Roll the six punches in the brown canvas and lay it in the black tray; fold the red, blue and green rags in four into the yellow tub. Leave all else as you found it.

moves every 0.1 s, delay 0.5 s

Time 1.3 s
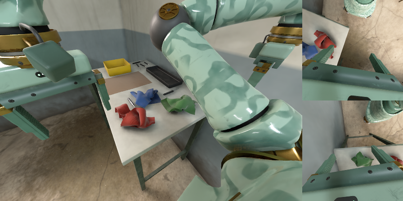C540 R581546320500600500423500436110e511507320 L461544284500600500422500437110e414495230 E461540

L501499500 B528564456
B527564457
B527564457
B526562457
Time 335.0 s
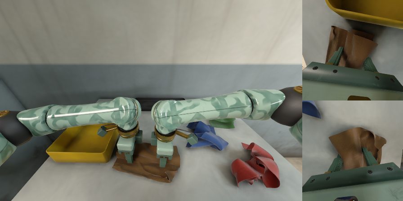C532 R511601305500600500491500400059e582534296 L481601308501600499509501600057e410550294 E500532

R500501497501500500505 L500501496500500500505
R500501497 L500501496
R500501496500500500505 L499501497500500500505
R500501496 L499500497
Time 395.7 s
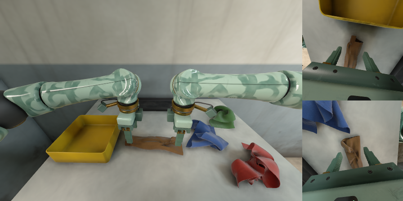C532 R525584315500600500490500401066e592525290 L481584318500600500510500599066e413536294 E500532

R501518501500498501500 L502517503500498500500
R501519500 L501518502
R500519500 L501518500
R500517500 L500516499
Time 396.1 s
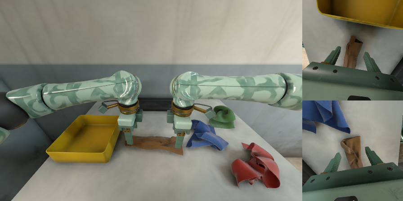C532 R525586315500600500491500400075e592527290 L481586319500600500509500600071e413537295 E500532

R500514500 L500514499
R500510499 L500510500
R500506499 L500506500
R500503499 L500503499
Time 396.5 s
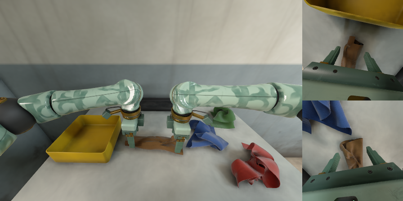C532 R525594316500600500493500400082e593532291 L482594320500600500506500600074e414542295 E500532

hold
hold
hold
R500499500500500500495 L500499500500500500496
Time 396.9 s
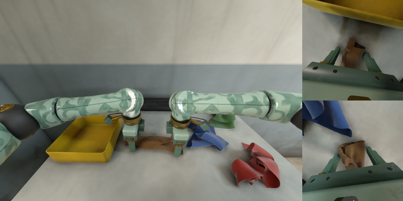C532 R525600316500600500493500400082e593536292 L482600320500600500506500600074e414546295 E500532

R500499501500500500490 L500499500500500500492
L500499500
R500499501500500500494 L500499500500500500496
hold
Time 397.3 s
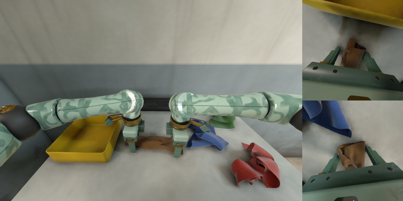C532 R525601316500600500493500400082e593537292 L482601320500600500506500600074e414547295 E500532

R500500501501500500496 L500499500500500500496
hold
R500499501500500500495 L500500500501500500495
hold
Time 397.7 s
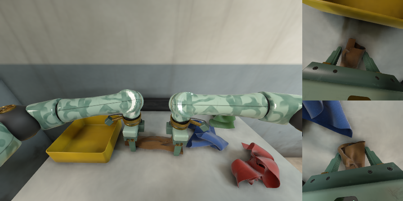C532 R525601317500600500493500400066e593537292 L482601320500600500506500600062e414547295 E500532

R499499501500500500495 L500500500500500500496
hold
R500500501500500500495 L500499499500500500496
hold
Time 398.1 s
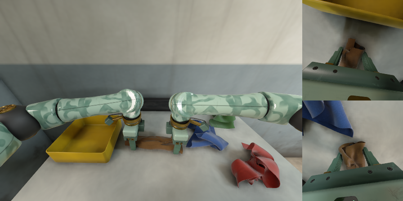C532 R525601317500600501493501400057e593537292 L482601321500600500507500600053e414547296 E500532

R500499501500500500495 L500499500500500500496
R500499501
R500499501500500500496 L500500500500500500494
R500500501 L500500500
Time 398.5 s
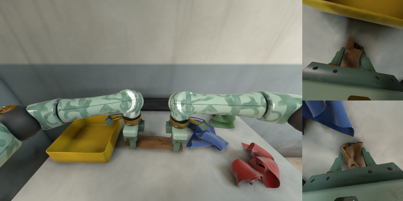C532 R525601318500600500493500400047e593537292 L482601321500600500507500600045e414547296 E500532

R500500501500500500494 L500501500500500500496
hold
R500499500 L500499500
hold
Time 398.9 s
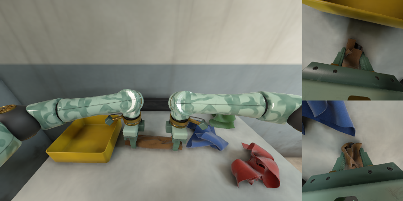C532 R525601319500600500493500400038e592537292 L482600321500600500507500600039e414547296 E500532

hold
R500499499500500500496 L500499499500500500496
hold
hold
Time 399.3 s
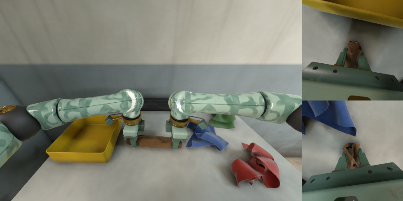C532 R525601319500600500493500400032e592537292 L482601321500600500507500600033e414547296 E500532

R500500500500500500497 L500500500500500500495
hold
hold
hold
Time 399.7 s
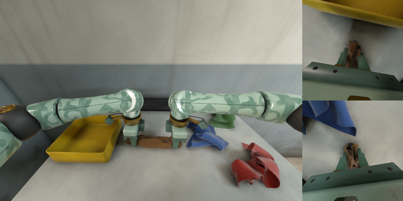C532 R525601319500600500493500400028e592537292 L482601321500600500507500600030e414547296 E500532

R500499499500500500497 L500499499500500500492
hold
L500499500500500500504
hold
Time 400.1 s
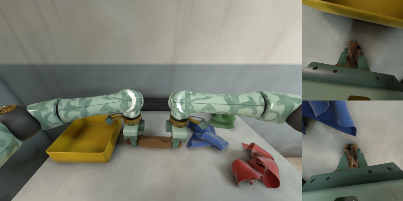C532 R525601319500600500493500400026e592537292 L482601321500600500507500600029e414547296 E500532

R500500500500500500497 L500499499501500500490
hold
L500499499500500500500
R500499499501500500496
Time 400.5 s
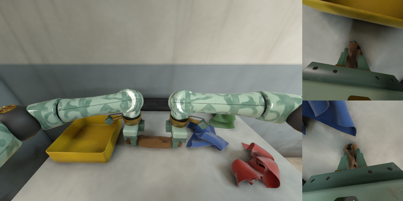C532 R525601319500600500493500400023e592537292 L482601321500600500507500600028e414547296 E500532

hold
R500499499500500500500
R500499499500500500495
hold
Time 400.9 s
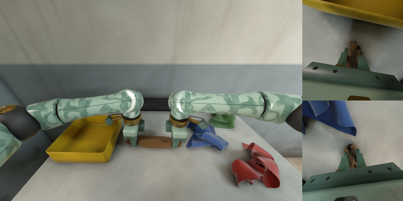C532 R525601319500600499493499400020e592537292 L482601321500600500507499600028e414547296 E500532

hold
R500500500500500500492
hold
R500499499500500500504
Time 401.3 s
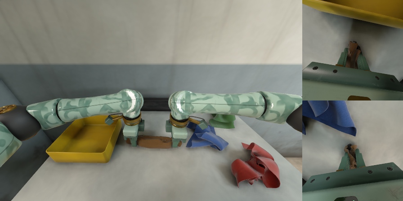C532 R525601319500600500493500400017e592537292 L482601321500600500507500600028e414547296 E500532

R500499499500500500490
hold
hold
hold
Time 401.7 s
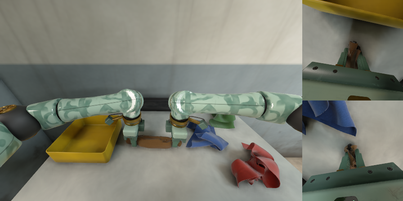C532 R525601319500600500493500400017e592537292 L482601321500600500507500600028e414547296 E500532

hold
hold
hold
hold
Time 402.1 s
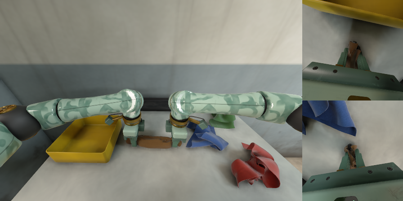C532 R525601319500600500493500400016e592537292 L482601321500600500507500600028e414547296 E500532

hold
hold
hold
hold
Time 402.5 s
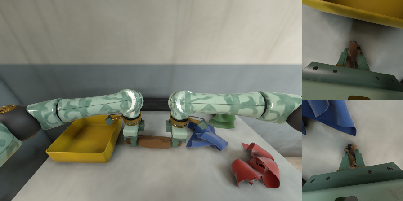C532 R525601319500600500493500400016e592537292 L482601321500600500507500600028e414547296 E500532

hold
hold
hold
hold
hold
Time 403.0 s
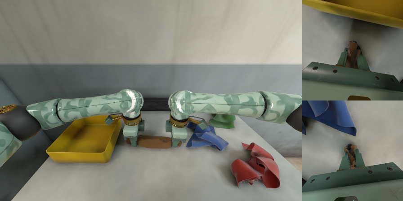C532 R525601319500600500493500400016e592537292 L482601321500600500507500600028e414547296 E500532

hold
L500498500
R500498499 L500497500
R500497499 L500496499
R500496499 L500496499
R500496499 L500496499
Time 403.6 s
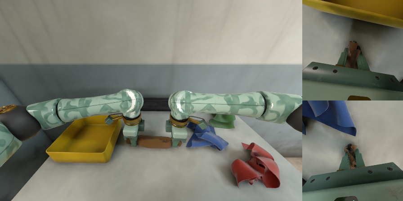C532 R525601319500600500493500400016e592537292 L482601321500600500507500600028e414547296 E500532

R500496500
L500496500
R500497499 L500496500
R500496499 L500496499
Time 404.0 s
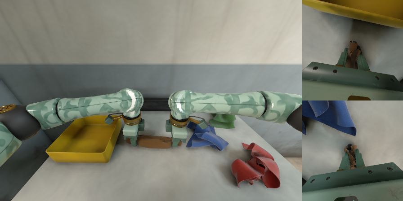C532 R525601319500600500493500400016e592537292 L482600321500600500507500600028e414546295 E500532

R500496499 L500496499
R500496499 L500496499
R500496499 L501496499
R500496499 L501496499
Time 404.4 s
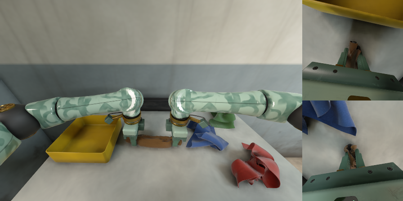C532 R525600319500600500493500400016e592536292 L482599321500600500507500600028e414546295 E500532

R500496499 L500495499
R500496500 L500495499
R500496500 L500496499
R500496499 L500497499
